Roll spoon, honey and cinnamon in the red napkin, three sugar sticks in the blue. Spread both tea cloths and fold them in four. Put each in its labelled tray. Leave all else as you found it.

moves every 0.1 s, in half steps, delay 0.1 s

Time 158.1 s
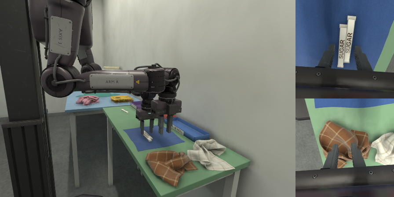C513 R519568389500600500590500544025e435517365 L501590436500600500410500456041e419515465

L490478516500498500500
L484484528500496500497
L478486546500496500500
L472486562500496500500
L466488576500496500500
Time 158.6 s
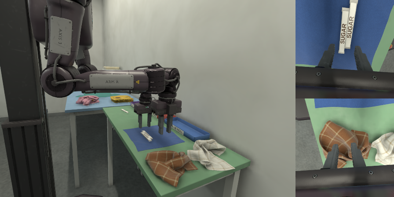C513 R519568389500600500590500544025e435517365 L496585446500600500412500453038e412517466

L460490588500496500500
L458490594500496500500
L456492600502496500500
L456492602502496500500
L454494602500496500497
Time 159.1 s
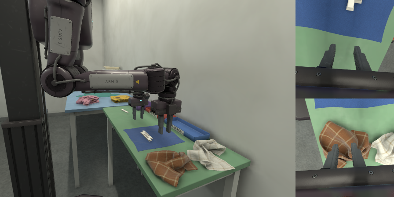C513 R519568389500600500590500544025e435517365 L485582473500600500414500449038e400518466

L456496596500496500500
L460498590500496500500
L464498586500494500500
L466500580502494500497
L466500578502496502500
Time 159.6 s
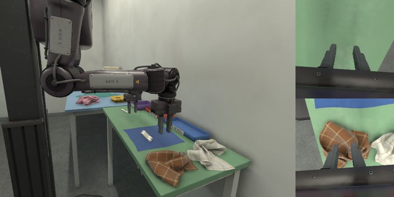C513 R519568389500600500590500544025e435517365 L474582498501600500416500445033e397518466

L464502580500496502500
L466504580500496500500
L466504580502496500500
L464504582502496500500
L464506580500496500497
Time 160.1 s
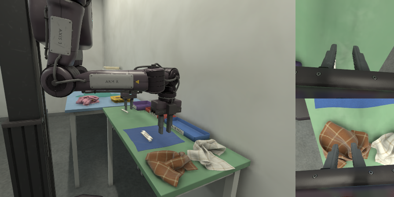C513 R519568389500600500590500544025e435517365 L465583521500600500418500442033e398517472

L466508580500496500500
L466510578500496500500
L464510580502496500500
L468510574502496500500
L480504544
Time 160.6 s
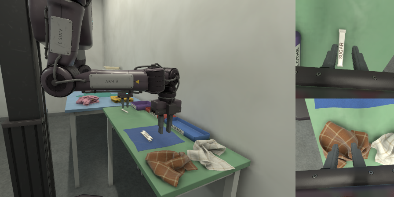C513 R519568389500600500590500544025e435517365 L455587543500600500421500439030e398515485

L492500512
hold
L500496496
hold
hold
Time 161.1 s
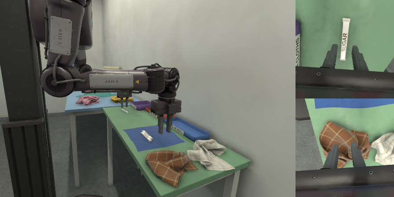C513 R519568389500600500590500544025e435517365 L454587545500600500421500439030e398514486

L500498498
L500498496
hold
L500498496
hold
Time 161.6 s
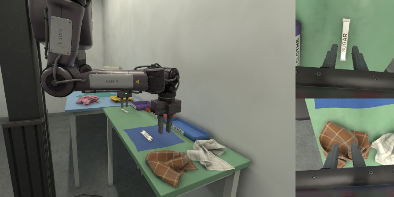C513 R519568389500600500590500544025e435517365 L455587544500600500421500439030e398514486

hold
L498512500
L498526500
L498528500
L500522498
L500516498
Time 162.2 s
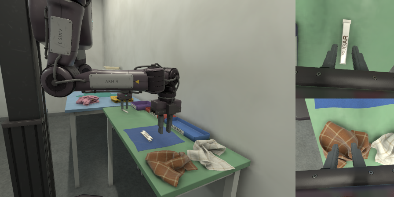C513 R519568389500600500590500544025e435517365 L455592545500600500421500439030e396513489

L498512498
L498510496
L500506498
L500502498
hold
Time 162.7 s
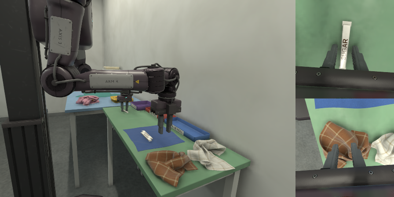C513 R519568389500600500590500544025e435517365 L455595545500600500421500439030e396513490

hold
hold
L498498498500500500497
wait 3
L500498498500500500497
hold
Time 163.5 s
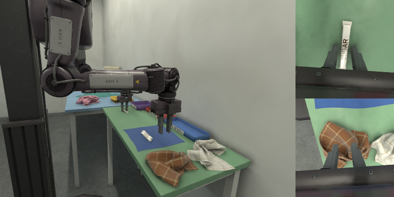C513 R519568389500600500590500544025e435517365 L455596545500600500421500439024e396513490

L500498498500500500497
hold
L498496498500500500497
hold
L498498498500500498497
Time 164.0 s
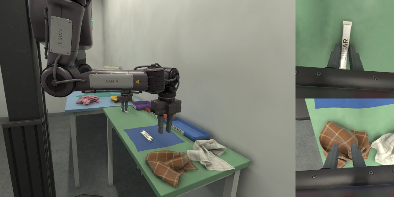C513 R519568389500600500590500544025e435517365 L455595545500600500421500439018e396513490

hold
L500498498502500500497
hold
hold
hold
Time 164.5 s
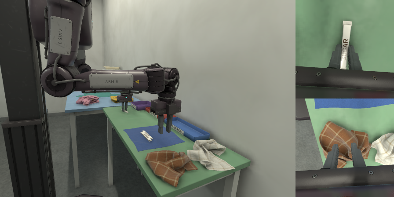C513 R519568389500600500590500544025e435517365 L455595545500600500421500439014e395513490

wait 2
L500484496
L500468492
L502466488
L504474484
L506482476500502500500
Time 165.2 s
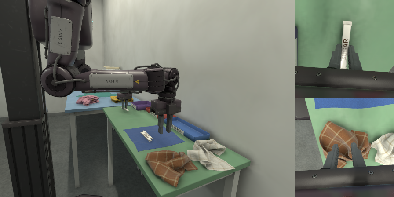C513 R519568389500600500590500544025e435517365 L455589543500600500421500439014e396514487

L512488464498504500500
L518490452500504500500
L524492436500506500500
L530494422
L536492414500504500500
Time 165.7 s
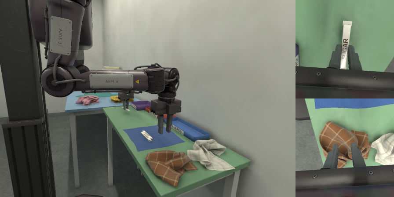C513 R519568389500600500590500544025e435517365 L461587528500600500418500443014e396516478

L538494406500506500500
L540496404
L538496402500504500500
L540496402500506500500
L538498406
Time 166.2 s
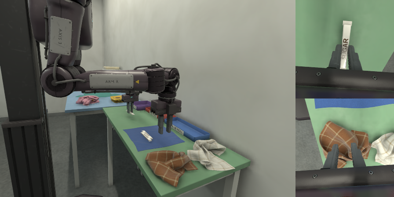C513 R519568389500600500590500544025e435517365 L473586502500600500415500447014e395518470

L536498412500504500500
L534498412
L536500412498504498500
L538500408498506500500
L540500404500504500500
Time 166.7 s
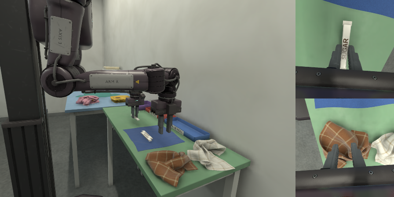C513 R519568389500600500590500544025e435517365 L483586477500600500413500450014e399518469

L540502400500504500500
L538502404
L538502406500504498500
L536502412500504498500
L530504424498504500500
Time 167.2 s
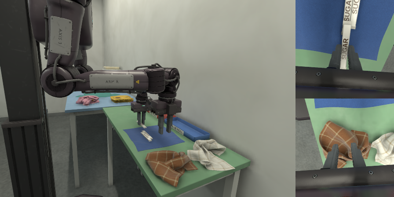C513 R519568389500600500590500544025e435517365 L495587451500600501412500453014e410517468

L526504434498504500500
L520504450
L514504464500504498500
L508506478
L504506488
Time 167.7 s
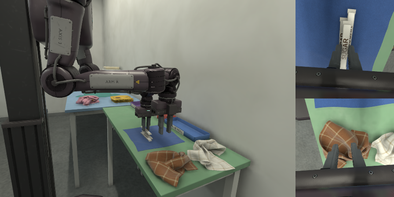C513 R519568389500600500590500544025e435517365 L500589438500600500410500456014e418515465

L502510492
L502512494
L502514496
L500514496
hold
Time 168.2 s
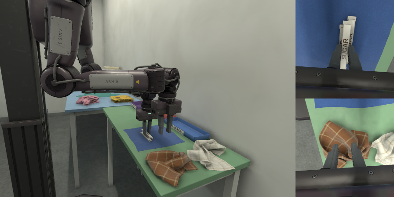C513 R519568389500600500590500544025e435517365 L501593436500600500410500456014e420515465

hold
hold
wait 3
L496500502
hold
hold
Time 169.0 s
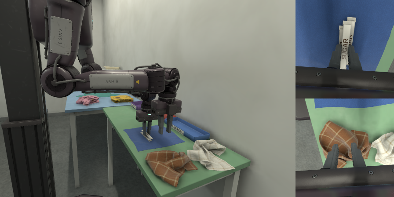C513 R519568389500600500590500544025e435517365 L501593436500600500410500456014e420515465

hold
L498498502500500500510
hold
hold
hold
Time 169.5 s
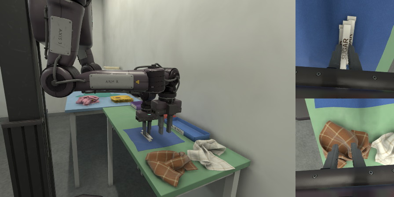C513 R519568389500600500590500544025e435517365 L501593436500600500410500456020e420515465

hold
hold
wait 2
R494500504 L496482500
R488502510 L496466502
R484504516 L494466504
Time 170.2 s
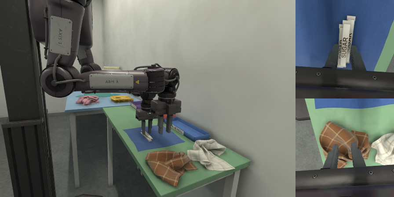C513 R518569390500600500590500544025e434517364 L501589436500600500410500456024e419515464

R480506520 L492474506
R474508526 L484484510
R468510532500500500497 L474492516
R460512538 L462496522
R456514544 L452496524
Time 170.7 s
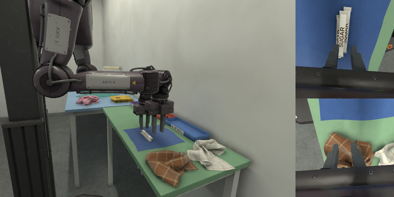C513 R511571398500600500590500544022e432516358 L495585440500600500410500456024e412517465

R454520542 L448496526
R454526536 L446498526500500500497
R456536530 L448504522
R460546524 L452512518
R460558516 L452518516
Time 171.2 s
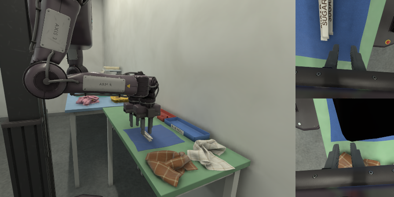C513 R499581407500600499590500544022e434515348 L481586446501600500410500456021e397518468

R464562512 L454522514
R476540506 L470514508
hold
hold
hold
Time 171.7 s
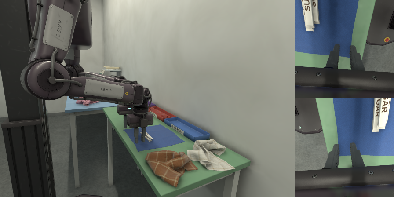C513 R494589409500600500590500544022e438515342 L475589448500600500410500456021e392517471

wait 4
R498498502
hold
hold
hold
R498510498 L496510500
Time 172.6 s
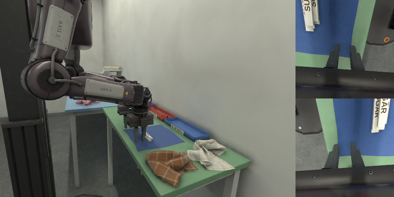C513 R494589409500600500590500544022e438515343 L475589448500600500410500456021e392517471

R496518496 L496520500
R496520496 L496520500
R498518498 L498516500
R498512500 L498512498
R498510500 L498510500
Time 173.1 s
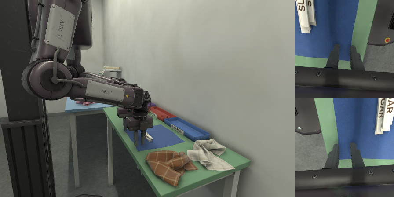C513 R493594408500600500590500544022e440515341 L475594448500600500410500456021e393517473

R498508500 L498508500
R498506500 L498506500
L498504500
R498502500500500500497
R498502500500500500496
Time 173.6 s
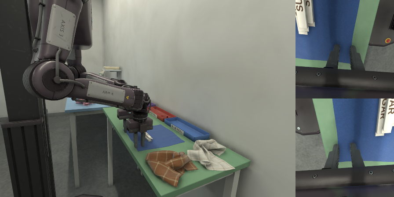C513 R493595408500600500590500544022e441515341 L475595448500600500410500456021e394517474

R498502500500500500509
hold
hold
hold
hold
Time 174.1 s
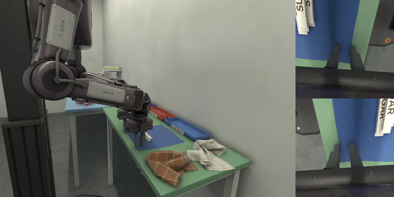C513 R493595409500600500590500544021e441515341 L475595448500600500410500456021e394517474

R498502498
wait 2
R500502500500500500496 L500502500500500500496
R502502500500500500491 L502502500500500500492
R502502500 L502502502
R502502500500500500490 L502502502500500500490
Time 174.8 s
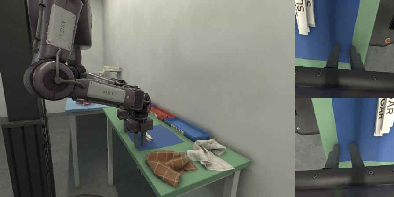C513 R494595409500600500590500544012e441515342 L475595448500600500410500456021e394517473

R502502502500500500497 L504502502
R504502502500500500496 L504502502500500500496
L502502502
R502502500500500500495 L502502502500500500495
R504502502 L504502504
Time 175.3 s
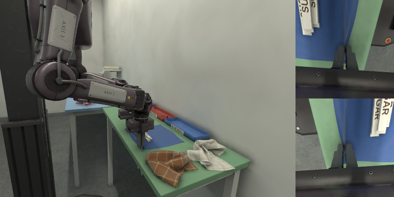C513 R495595409500600500590500544002e441515343 L476595449500600500410500456002e395517473

hold
hold
hold
hold
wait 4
R502494500 L500496502
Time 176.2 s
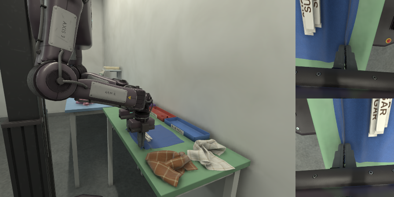C513 R495595410500600500590500544002e442515343 L477595449500600500410500456002e396517473

R504488500 L502488504
R504484500 L502482504
R504482500 L502482502
R506482502 L504482504
R508482504 L506482506
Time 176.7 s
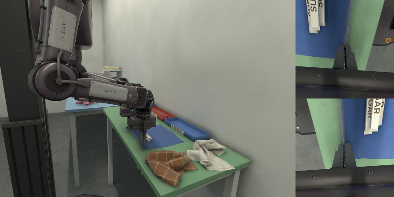C513 R497591410500600500590500544002e440516345 L478591450500600499410500456002e395518471

R512482504498502502500 L510482506500500502500
R514480506498502504500 L512482506500500504500
R516480508496500504500 L514482508498500506500
R518482508496500504500 L516480510498500506500
R520486508496500506500 L520484510498500506500
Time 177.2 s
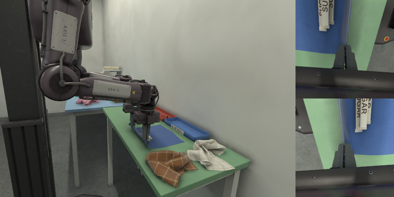C513 R501586412496600498590504544002e440517353 L482586452496600498410496456002e399518464

R520488508498500506500 L520490512498500506500
R520494510496500506500 L520494512498498506500
R520500510496500506500 L520498512498500506500
R520502508496500508500 L522502510496500508500
R520502510496500508500 L520502510496500508500
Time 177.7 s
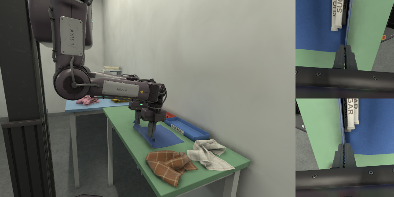C513 R507585415489599495589512544002e445518363 L488585455489599494411488456002e409517460

R520504510496500508500 L520502510498500508500
R518504510496500508500 L518504512498500508500
R518506508496500506500 L516508510496500506500
R516508508496500506500 L512510508496500506500
R514512506496500506500 L512514506498500506500
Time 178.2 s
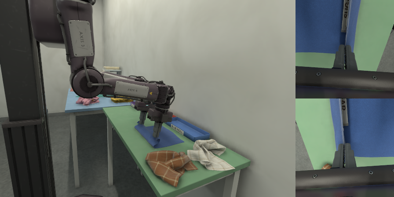C513 R513587418482598491588520543002e453517370 L494588458482598491412480457002e418515460

R514516506496500506500 L512516506498500506500
R514522506496500506500 L510520506496500506500
R514522506498500506500 L508520506498500506500
L502512504500500504500
R500502500
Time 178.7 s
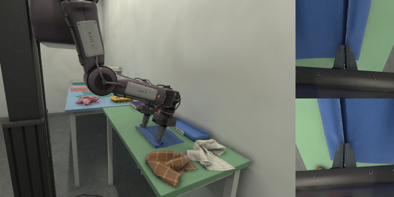C513 R517592420476597489587526542002e461516374 L497593459477597489413474457002e426513463

L496498500500500500500
hold
hold
R504502500502500492500 L502504502504500492500
R506506502506500482510 L504506504508500484510
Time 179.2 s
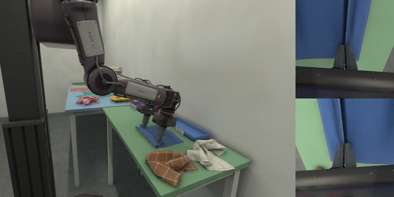C513 R517593420479597490587523542002e461516372 L497593459479597490413477457002e425513464

R504506502508500482507 L502504504508500482507
R502504502508500486514 L502504502508500484514
R506502502506500488500 L506504502506500486500
R506502504506500488507 L506502502506500488507
R504500502506500488500 L504500502506500490500
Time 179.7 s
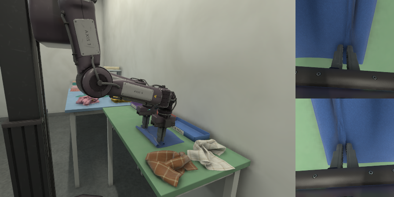C513 R519594421493600496590508544007e458517365 L499594460493600497411492456017e418515469

R500500502504500490514 L502500500504500492504
R500500502504500492500 L502500500502500492500
R502500502504500492500 L500500502502500492500
R502500502 L502500502502500494500
R504500500 L504500502
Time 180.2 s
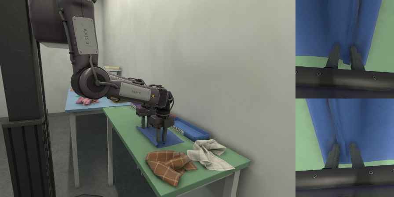C513 R520594421500600500590500544021e458517361 L499595460500600500410500456021e415516471

R508498504 L508500504
R512498506 L510498506
R514498506 L514496506
R514498508 L516498508
R516498510 L518498508
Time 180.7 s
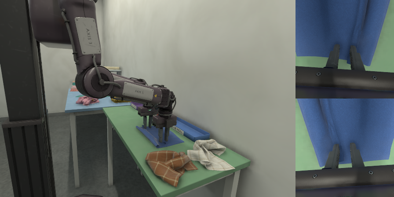C513 R523595423500600500590500544021e461517363 L503595462500600500410500456021e419515472

R520496510 L518496510
R524488510 L524488512
R528476512 L530476514
R530470514 L534470514
R534472514 L536472516
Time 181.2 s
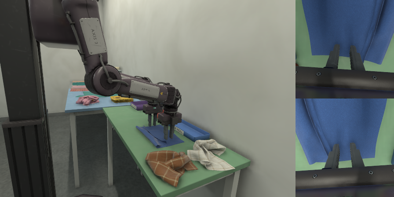C513 R531590426500600500590500544021e466516368 L511591466500600500410500456021e426512472

R536484514 L536484516
R534494514 L536494514
R534500514 L534500514
R532500514 L532500514
R518500508 L518500508
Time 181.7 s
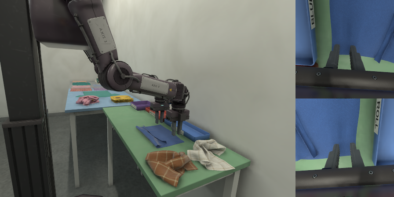C513 R541589430500600500590500544021e475512374 L521589470500600500410500456021e437507473

hold
hold
hold
hold
hold
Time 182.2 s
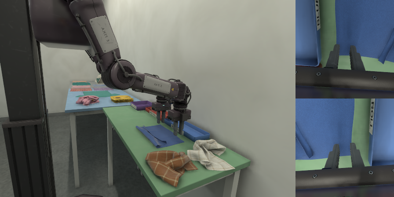C513 R541589430500600500590500544021e476512374 L522589470500600500410500456021e438506473

R500510502 L502510502
R500520502 L504520502
R500520500 L502520502
R500516500 L502514502
R498512500 L498512500
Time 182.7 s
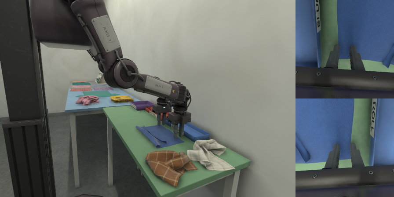C513 R542594431500600500590500544021e478511375 L523594471500600500410500456021e441504474

R498508500 L498508500
R498506498 L498506500
R498504500 L498504500
hold
L496502498
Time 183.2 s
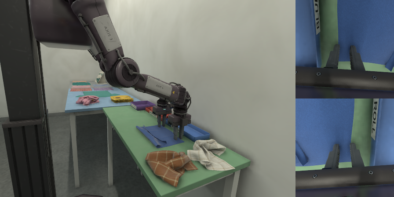C513 R542595431500600500590500544021e478511375 L523595471500600500410500456021e442503474

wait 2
R496502498500500500495 L494502498500500500496
R494502498500500500490 L492502498500500500492
R492502496 L490502498
R490502496500498500490 L490502498500500500490
R492502496500500500497 L490502498
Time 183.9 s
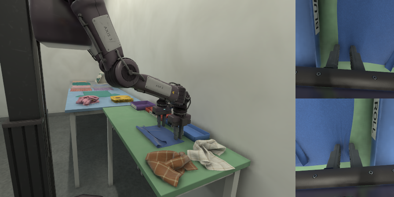C513 R542595431500600500590500544011e478511374 L523595471500600500410500456021e441504474

R492502496500500500496 L490502498500500500493
R492502496500500502496 L492502498
R492502496 L492502498500500502495
R492502496498500500495 L490502498
R492502496 L490502498
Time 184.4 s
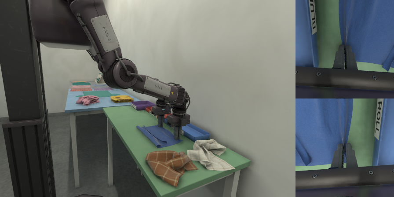C513 R540595430500600500590500544002e477512374 L522595470500600500410500456002e440504473

R494502496500500500500
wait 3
L494502500
hold
hold
R494492496 L492492500
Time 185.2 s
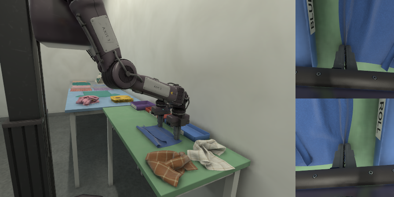C513 R540595430500600500590500544002e476512373 L522595470500600500410500456002e440505473

R492484496 L490484500
R492476496 L490476498
R490474494 L486474498
R486474494 L484474498
R486474492 L484474496
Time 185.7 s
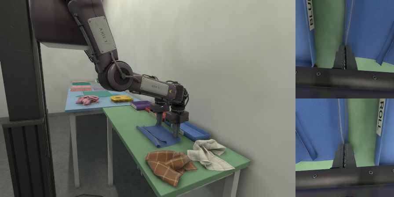C513 R538590429500600500590500544002e472514371 L519590469500600500410500456002e434508473

R482472490500500498500 L482472494502500498500
R478470488 L476470492502500496500
R470468484502500496500 L468468488502500496500
R464468482502500496500 L464468484502500496500
R464474482500500496500 L462474484
